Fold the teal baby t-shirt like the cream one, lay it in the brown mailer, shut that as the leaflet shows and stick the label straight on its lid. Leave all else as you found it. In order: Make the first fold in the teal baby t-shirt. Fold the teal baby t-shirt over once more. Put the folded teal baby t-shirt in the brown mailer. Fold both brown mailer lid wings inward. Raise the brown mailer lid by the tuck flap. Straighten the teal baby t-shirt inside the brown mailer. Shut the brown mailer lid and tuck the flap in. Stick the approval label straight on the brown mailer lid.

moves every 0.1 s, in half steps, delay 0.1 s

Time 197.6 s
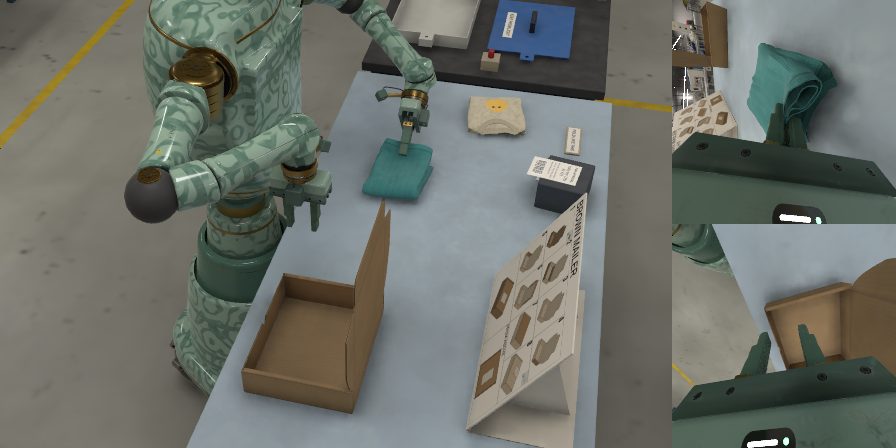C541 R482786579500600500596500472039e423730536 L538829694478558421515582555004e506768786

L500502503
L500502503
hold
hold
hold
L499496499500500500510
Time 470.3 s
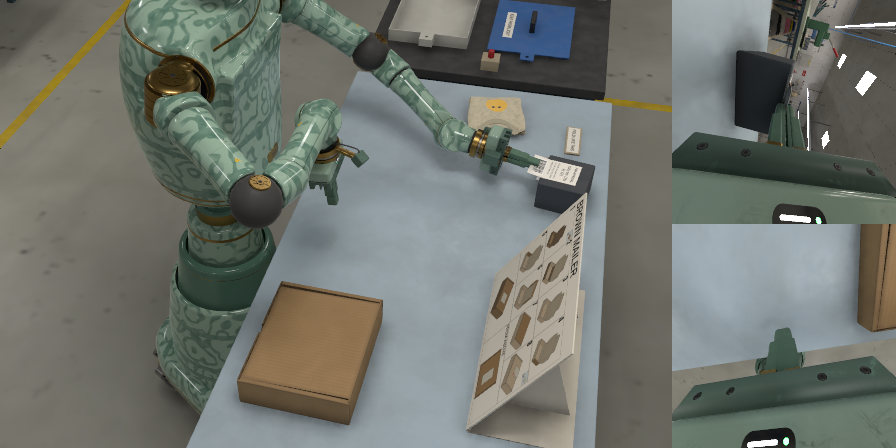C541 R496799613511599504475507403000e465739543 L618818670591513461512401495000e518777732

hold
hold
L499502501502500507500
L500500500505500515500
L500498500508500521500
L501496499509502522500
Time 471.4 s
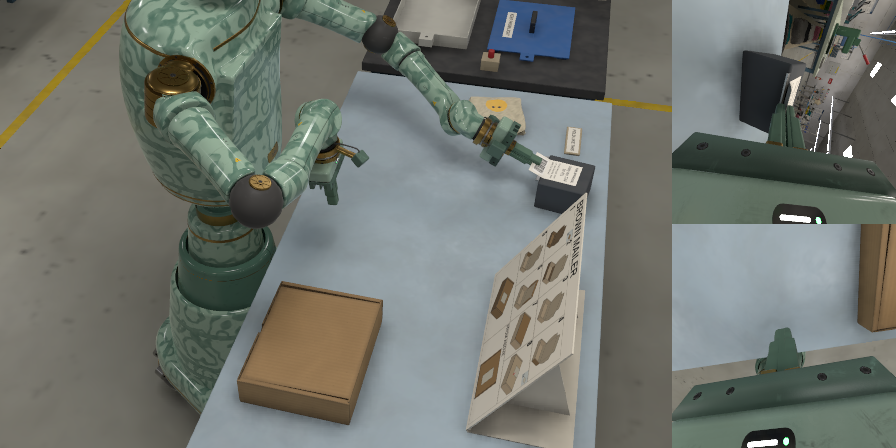C541 R496799613511599504475507403000e465739543 L618817670585538463535407485000e526765737

L500488500505500510500
L501488499503500508500
L504488498502500507500
L503488500503500506500
L501488499
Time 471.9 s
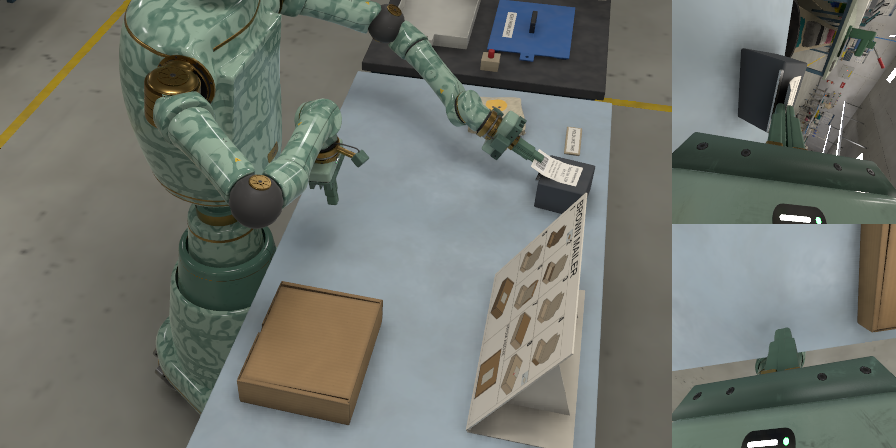C541 R496799613511599504475507403000e465739543 L619814670582546465542411482000e529759737

L501488499500500503500
L501490499500502503500
L503486500
L501486499
L501488499
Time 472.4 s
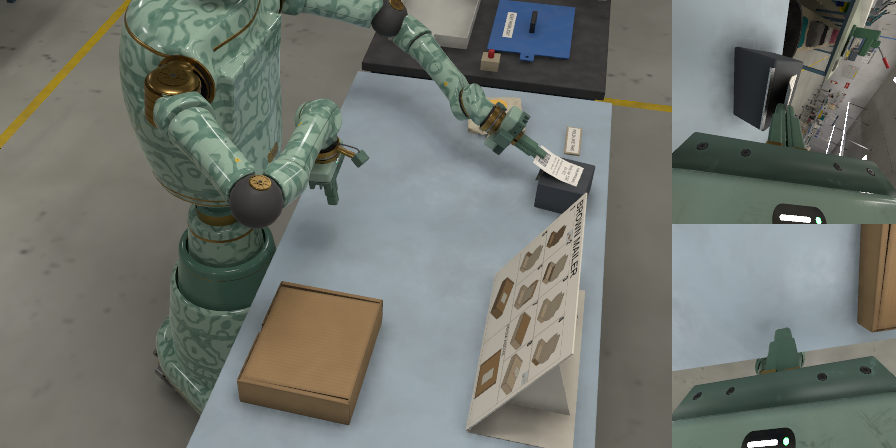C541 R496799613511599504475507403000e465739543 L619811669581547465544412481000e530756737

L501488499
L501486499
L501486499
L503488500
L501488501
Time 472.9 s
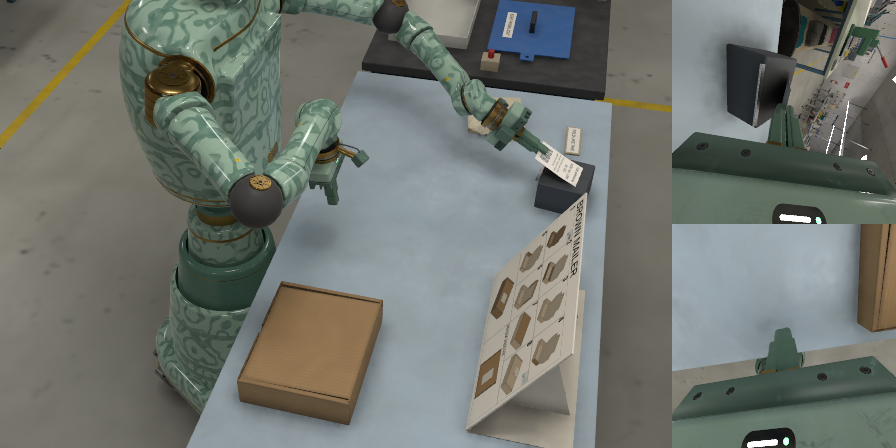C541 R496799613511599504475507403000e465739543 L620808669581547465544412481000e531754737

L500488500
L500486500
L497486500
L497486500500500497500
L497488503
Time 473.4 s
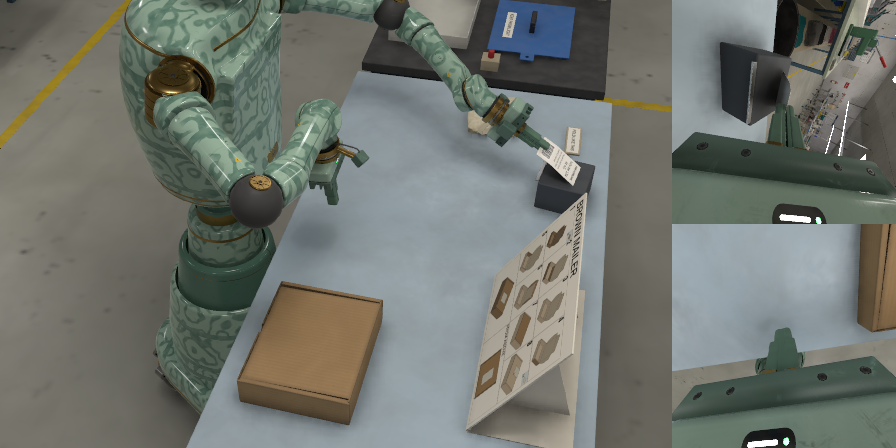C541 R496799613511599504475507403000e465739543 L620805669581547465543412481000e531753738

L496488502499500499500
L496486502499500499500
L496490502
hold
hold
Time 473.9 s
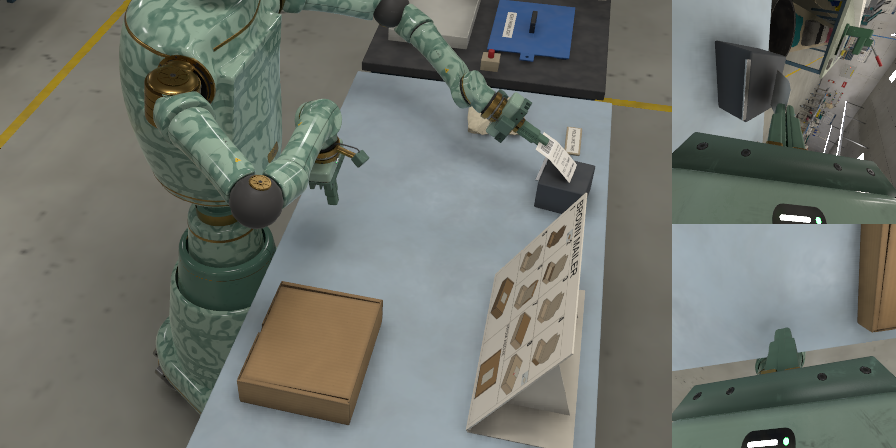C541 R496799613511599504475507403000e465739543 L619803669581546464542411482000e531752740

hold
L493498502
L484496502500498497500
L472494504498498496500
L462492503497498494500
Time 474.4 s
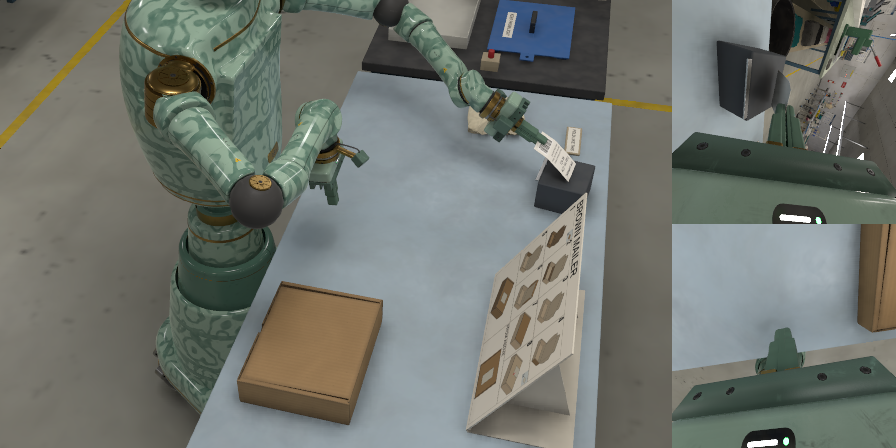C541 R496799613511599504475507403000e465739543 L617802670582545465541411482000e530753743

L456492506497498494500e488508530
L451492503497498494500e487508529
L448492503498498493500e485512527
L448494503498496493500
L448496500498496496500
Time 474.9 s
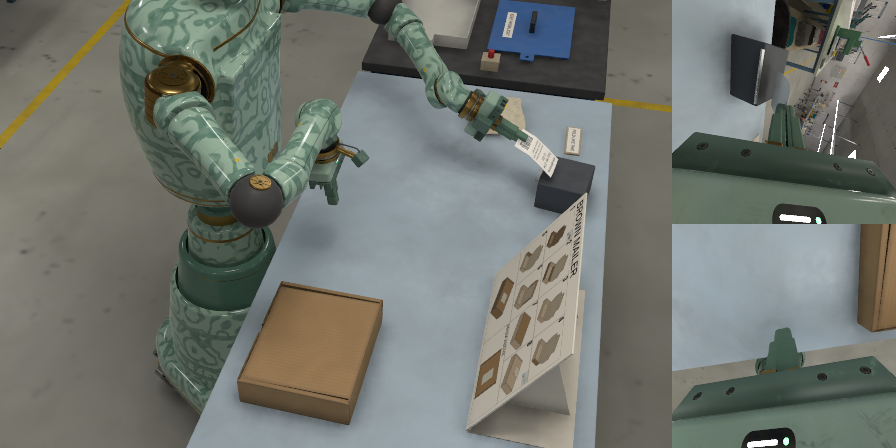C541 R496799613511599504475507403000e465739543 L604800671585540466537408485000e526756750

L449496496497496497500
L442500489498496496500
L436502486500496497500
L430502484500496497500
L426500480498496496500e490526493
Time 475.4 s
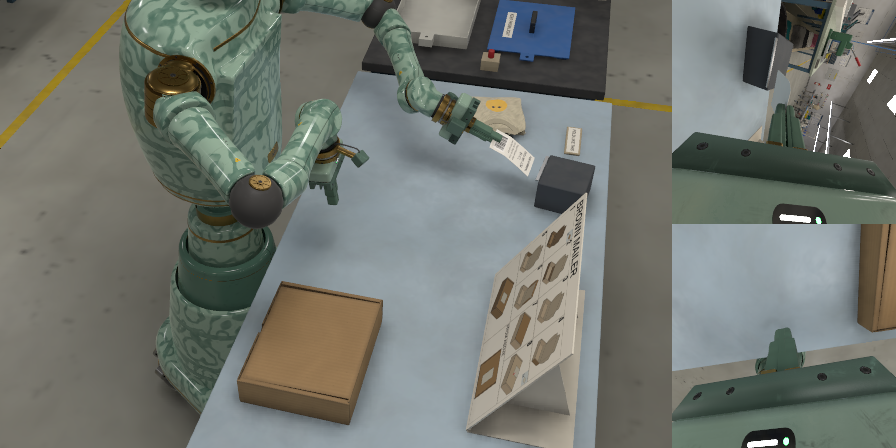C541 R496799613511599504475507403000e465739543 L589800668587537469535407487000e522762753

L424500476498496496500e491530486
L421502473500494497500e488536481
L420504471500494497500
L420502471
L423502471497496497500
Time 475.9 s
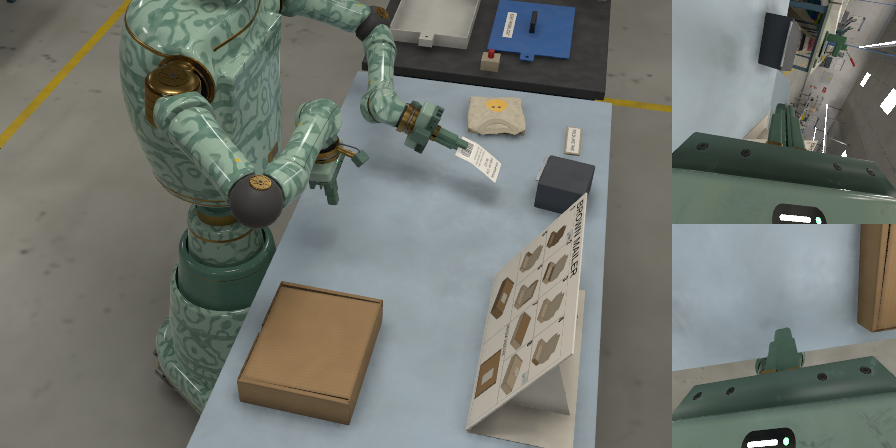C541 R496799613511599504475507403000e465739543 L568801662590534472533406489000e518772747

L426502471498496496500
L430502473500496497500
L434502474500496497500e475542463
L438502475499496499500e475536463
L446502479e473534467
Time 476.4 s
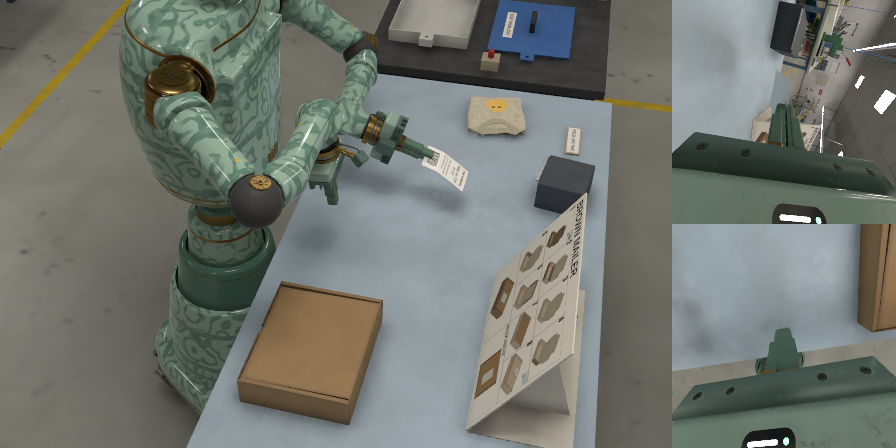C541 R496799613511599504475507403000e465739543 L549801654591532475531405491000e511784738

L454502482500498497500e475530471
L463502484500498497500e479524475
L474500489
L484500493
L493500496
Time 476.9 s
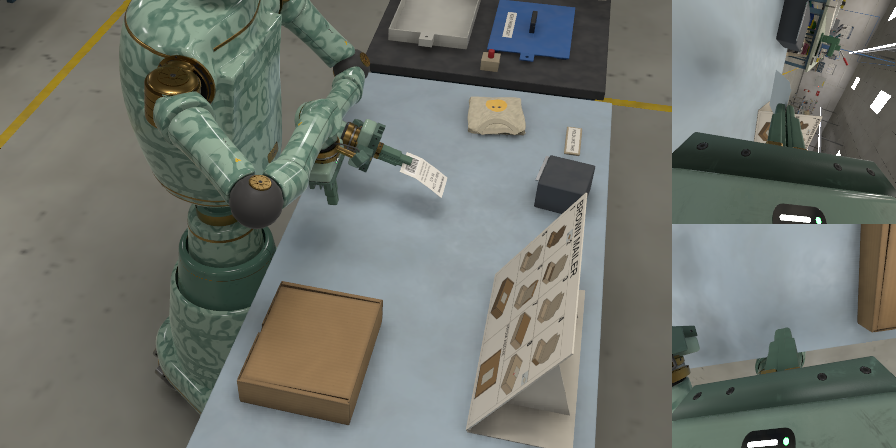C541 R496799613511599504475507403000e465739543 L539802650592531476530405492000e506790733

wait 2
L499500501
hold
B499498500
B499493500
B498488500
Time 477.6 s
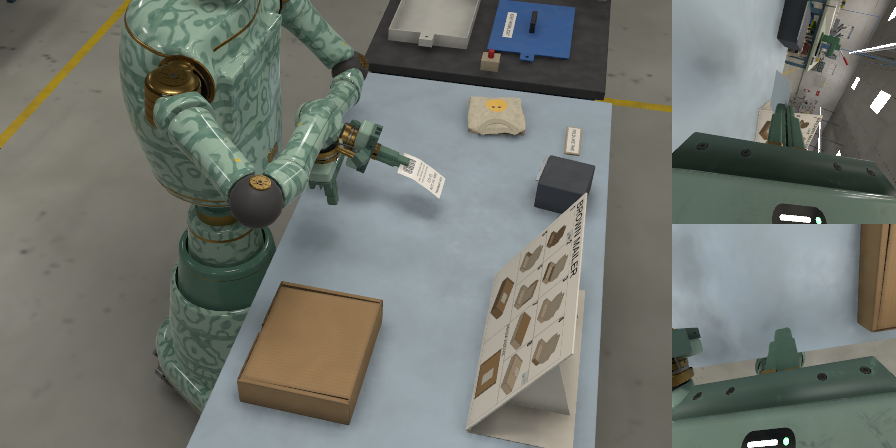C541 R496799613511599504475507403000e464739542 L538802650592531476530405492000e505790731

B497484500
B495479500
B494474500
B493470500
B493467500
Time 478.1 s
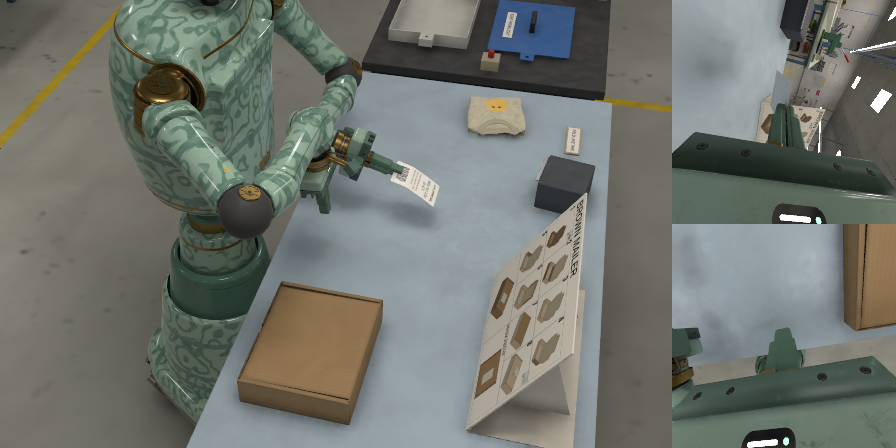C541 R490799603511599504475507403000e458739531 L533802640592531476530405492000e499790721

B492463500
B492459500
B491456499
B490454499
B489451500
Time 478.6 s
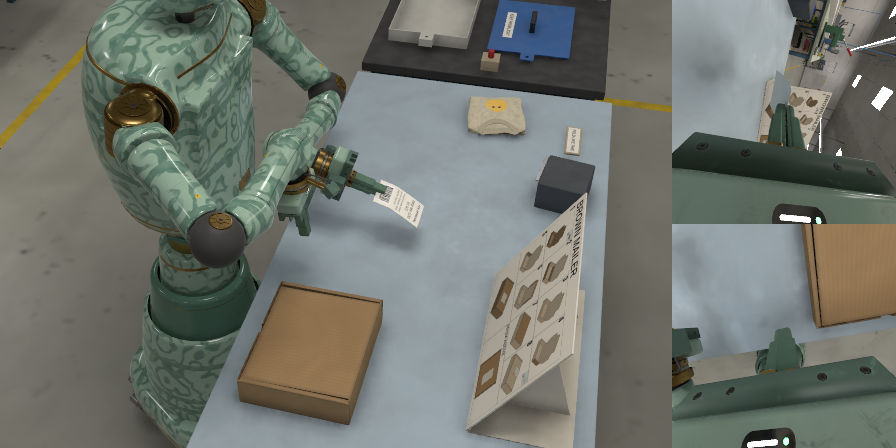C541 R480799584511599504475507404000e447739512 L522802621592531476530405492000e488790701

B489449500
B489448500
B489447500
B488446500
B488446499
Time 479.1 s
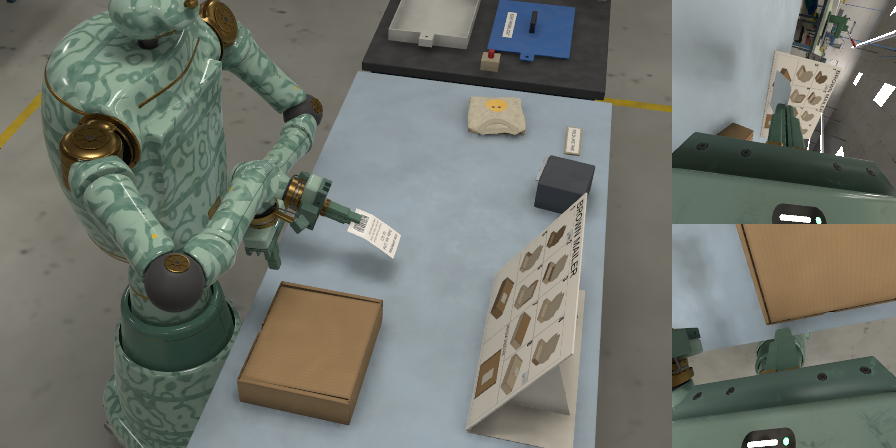C541 R465799559511599504475507404000e432739487 L508802596592531476530405492000e474790676

B488447499
B489447500
B489448500
B489450500
B490453499
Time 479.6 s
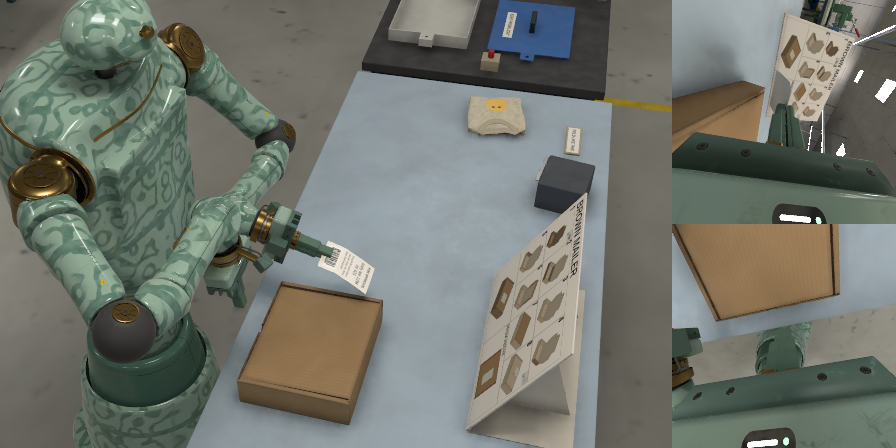C541 R451799534511599504474507404000e418739462 L493802571592531476530405492000e459790651

B491455500
B491457500
B491460500
B492464499
B493468500
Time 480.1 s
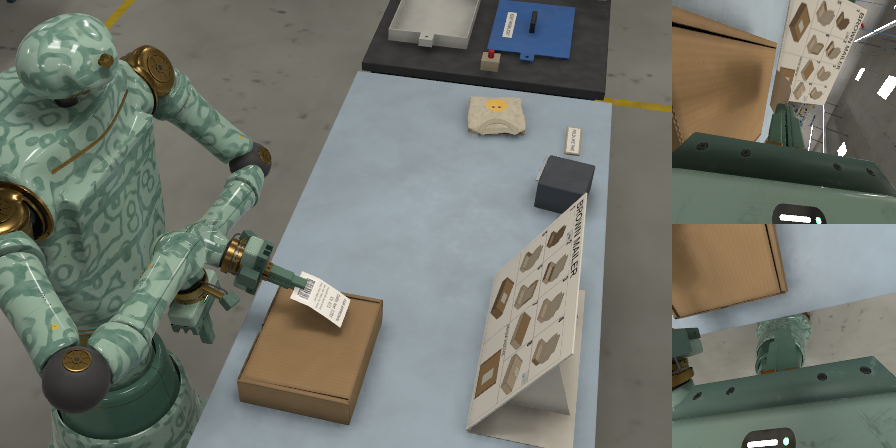C541 R439799513512599504474507404000e406739442 L481802550592531476530405492000e448790631

B494472500
B495476500
B496481500
B497485500
B498490500
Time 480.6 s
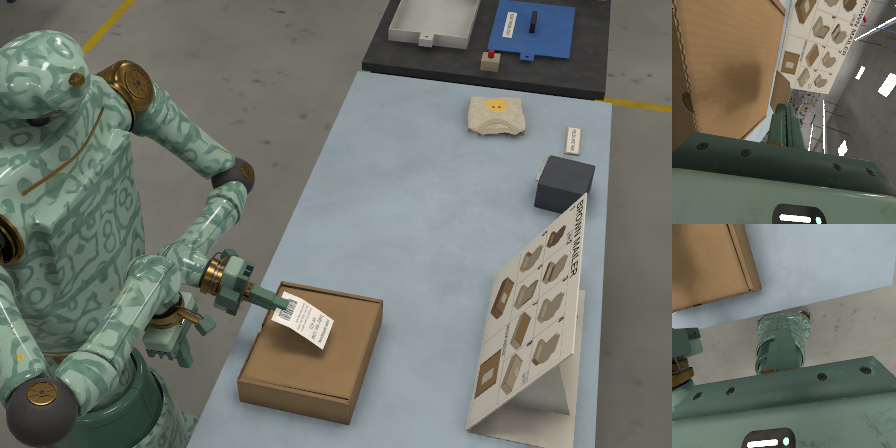C541 R432799502512599504474507404000e400739432 L474802539592531476530405492000e442790621

B499495500
hold
hold
hold
hold
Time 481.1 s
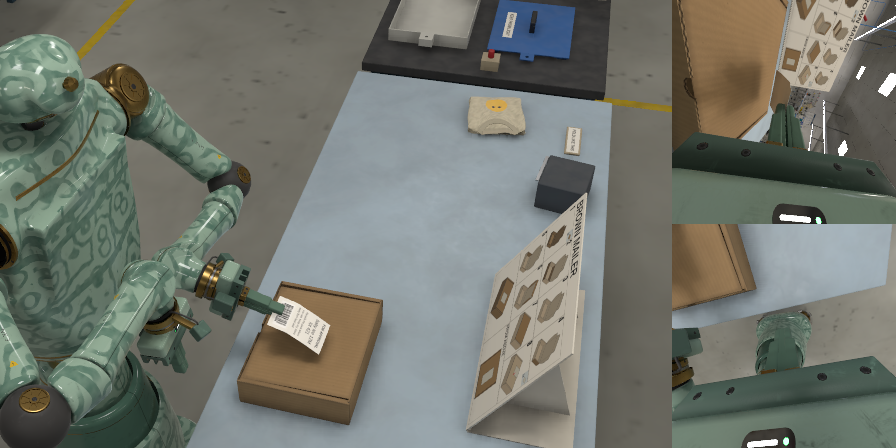C541 R431799500511599504474507404000e400739430 L473802537592531475530405492000e441790620

R500500500500500500510
R508500500500500500507 L500500500
R518500501500500500508 L503504500500500497500
R535502500 L506506500498500496500
R550504503499500501504 L508508500498500496500
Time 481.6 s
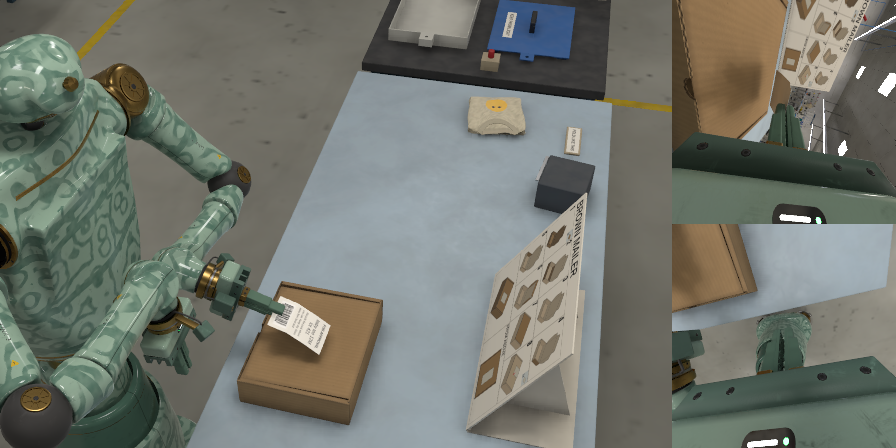C541 R434799500511599504474507404006e401739432 L474803537592530475528404492000e442790620

R562506504 L510510498498500496500
R572506505497500500504 L513514498498498493500
R578508505 L511514497498498493500
R579508506499500501503 L511514497498500493500
R577508509 L510516498
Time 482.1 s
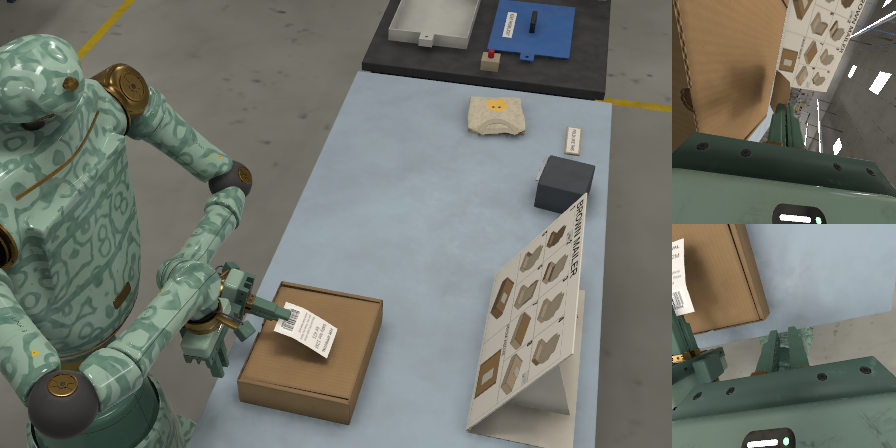C541 R452802501510599502474505403016e410739440 L477806536594524476524403494000e442789619

R574508512499500499504 L508516500498500496500
R566510515499500499500 L504516498498500496500
R554510518 L501514499
R545510523499500499500 L500512500
R539510526497500500504 L500510500
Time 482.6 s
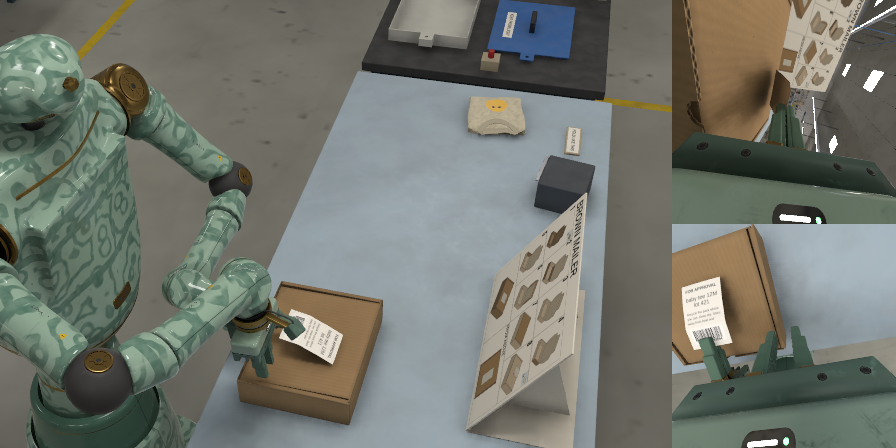C541 R470804505509600501474504403020e419741450 L479810536595521476520402495000e442789619

R538512530 L499510501
R536514534 L496510502
R538516538500500500500 L494508503
R538516541499500501504 L494508500
R537516543 L496510502
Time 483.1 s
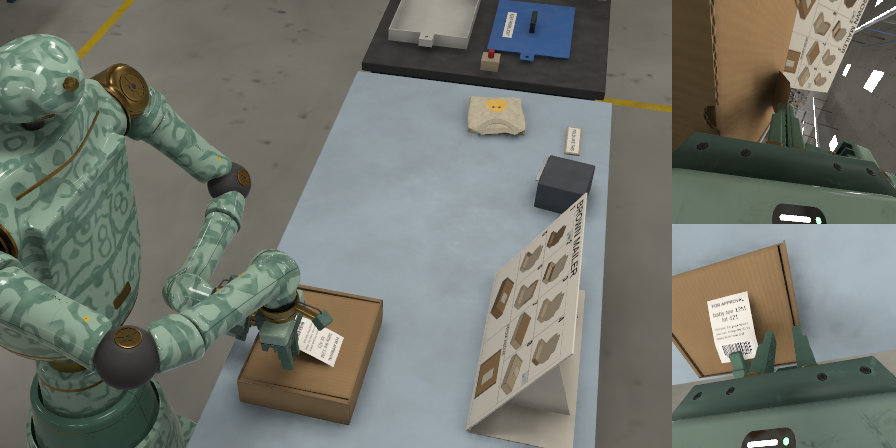C541 R480808513508600500474502403028e427743464 L478813536595521476520402495000e441790619

R534516543 L496510502
R532516541 L496510502
R531514540500500500504 L494510500
R530514539 L496510502
R525512535497500500500 L496510502e501500496
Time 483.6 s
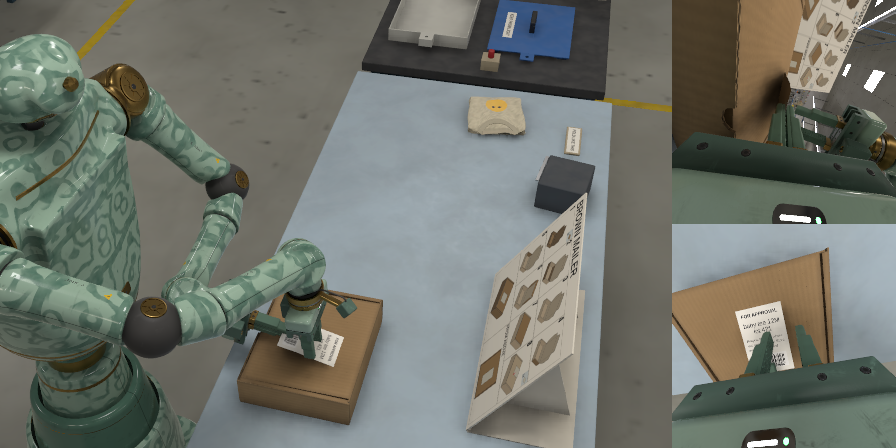C541 R490813524507600499474501403032e431745481 L477816536595521476520402495000e440791619

R521510530 L497508500
R518508525500500500504 L497506500
R512506517 L497504500
R507504510 L499504499
R503502506 L500502500
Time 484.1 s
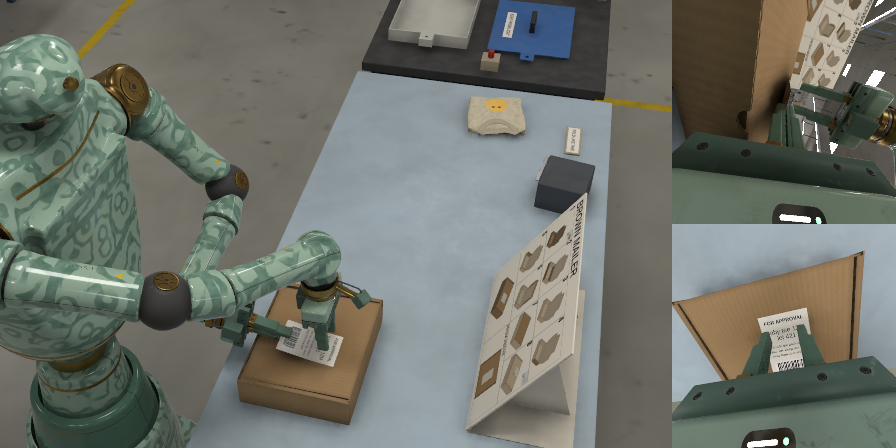C541 R494815531506600498474500403036e432746492 L476818536595521476520402495000e440791618

hold
hold
hold
hold
R500502497
R500508497499502499500
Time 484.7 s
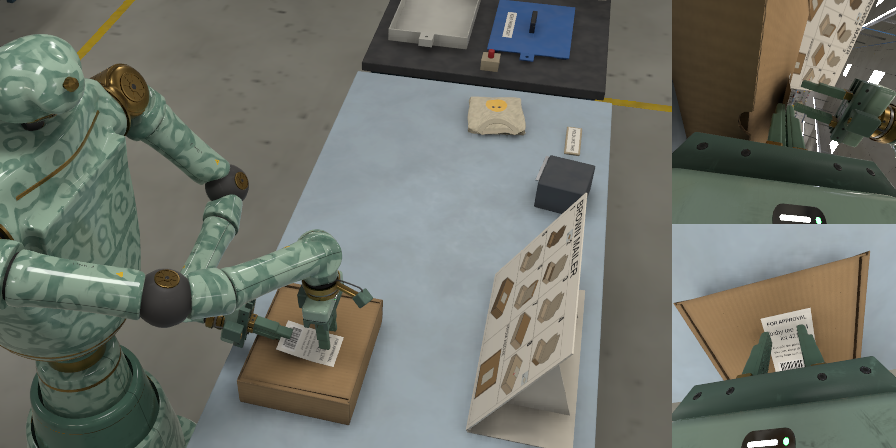C541 R495816531507600498474500403036e432746493 L477818537595521476520402495000e440791618

R500510494
R500510497
R501510496
R500510497
R500508497
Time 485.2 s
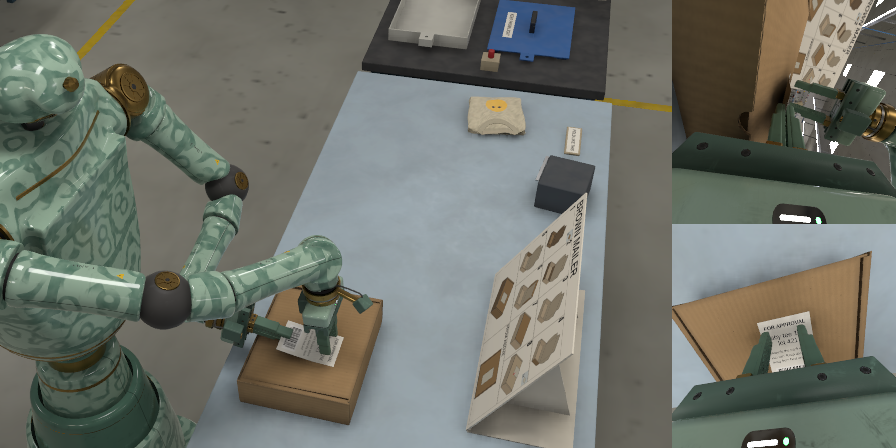C541 R495819530507600498474500404036e432748493 L477818537595521476520402495000e440791618

R500508497
R499508499
R500508500
R500506500
R499504501
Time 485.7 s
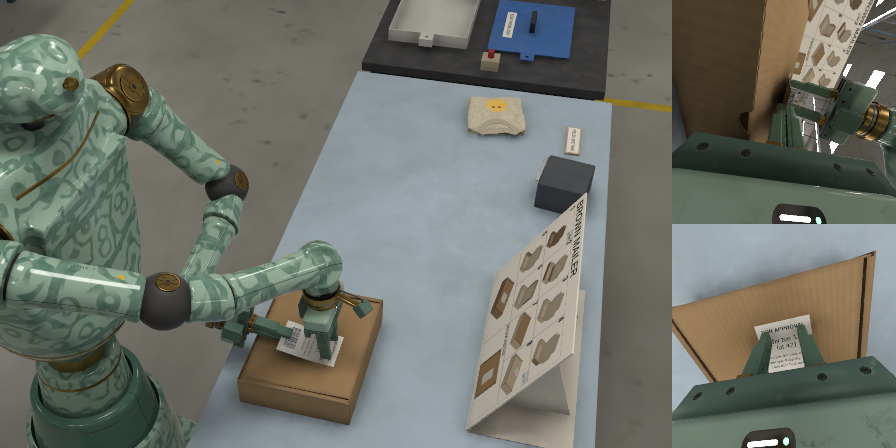C541 R495821530507600498474500404036e432749494 L477818537595521476520402495000e440791618

R499504499
hold
R500502500
R500502500
R500502500
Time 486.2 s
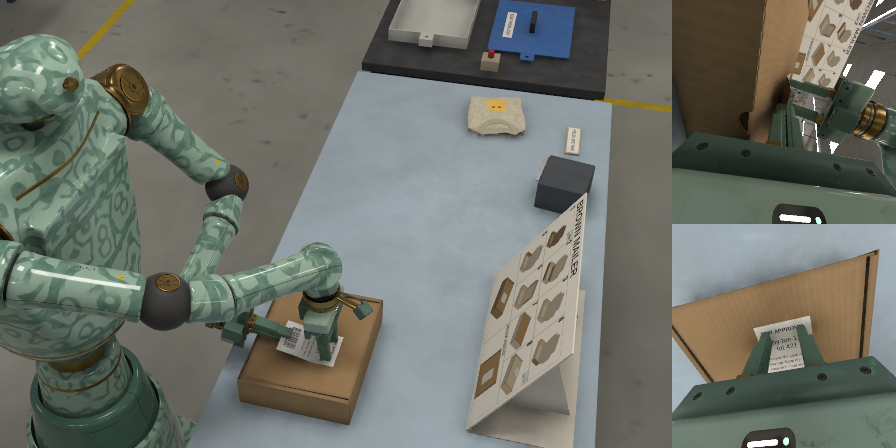C541 R495822530507600498474500404036e431750494 L477818537595521476520402495000e440791618

R500502500
R500504500
R500506500
hold
R500500500 L500500500
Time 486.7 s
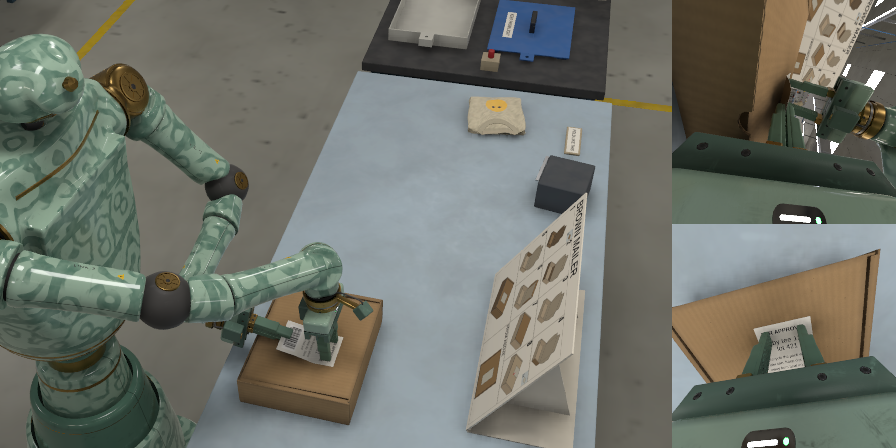C541 R495822530507600498473500404036e431750495 L477818537595521476520402494000e440791618

hold
hold
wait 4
R497502500
hold
R499504501 L499498501
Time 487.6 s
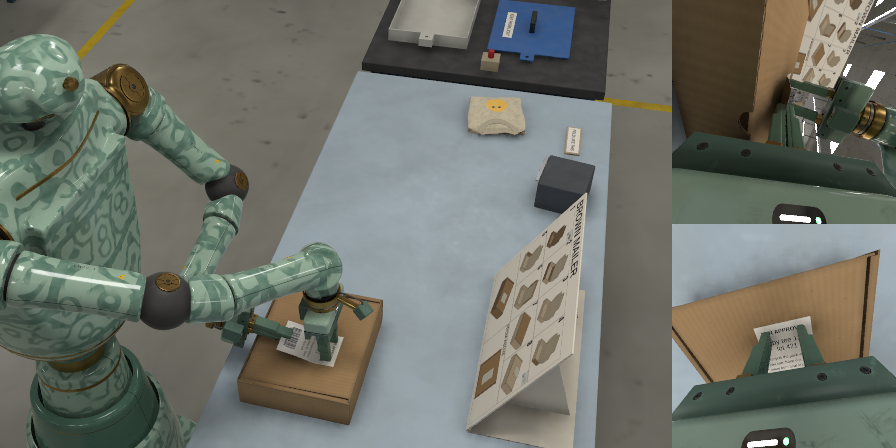C541 R495822530507600498474500404036e431750494 L477818537595521476520402495000e440791618

R500506500
L497498500500500500510
L497498500500498500506
hold
L500498500500500500505
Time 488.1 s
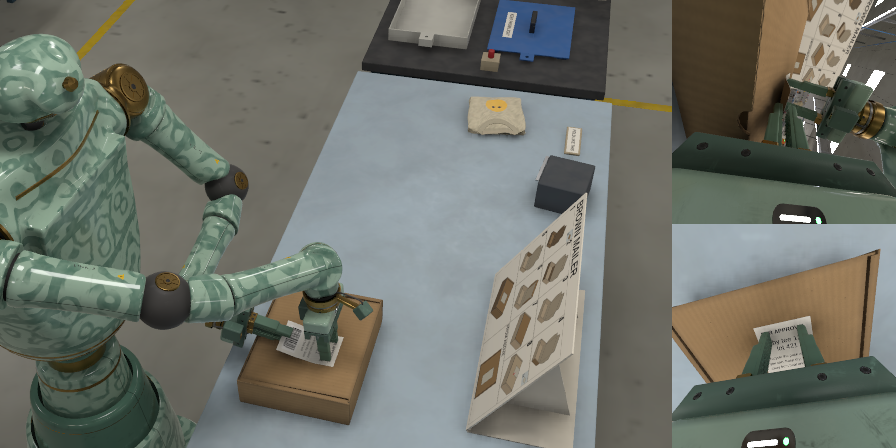C541 R495822530507600498474500404036e431750495 L476818537595521476520402495003e440791618

L500498500500500500507
hold
hold
L496498502
L490498502
